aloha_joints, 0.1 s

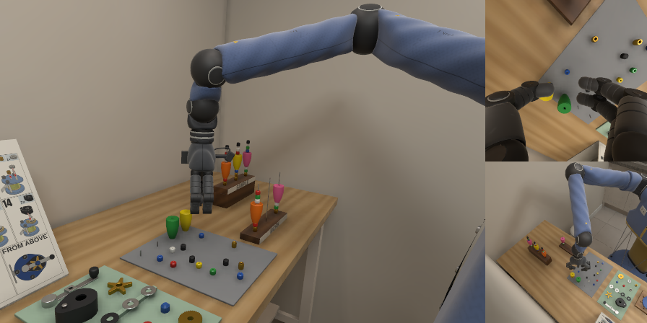R joints 113 8 -113 95 -69 21 19, 740 108 83, -1 -1 -100, -92 38 1, 38, tips 0 -31 159, 15 29 160, -15 29 160. Torso joints 627. Base. Camera 43 453 393, 81 -54 -22, -54 -84 7
[1.971, 0.137, -1.973, 1.667, -1.198, 0.369, 0.337, 0.25, 0.000, -0.031, 0.159, 0.015, 0.029, 0.160, -0.015, 0.029, 0.160, 0.627, 0.000, 0.000, 0.000]

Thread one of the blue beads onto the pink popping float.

[1.949, 0.142, -1.968, 1.670, -1.195, 0.344, 0.401, 0.25, 0.000, -0.031, 0.159, 0.015, 0.029, 0.160, -0.015, 0.029, 0.160, 0.627, 0.000, 0.000, 0.000]
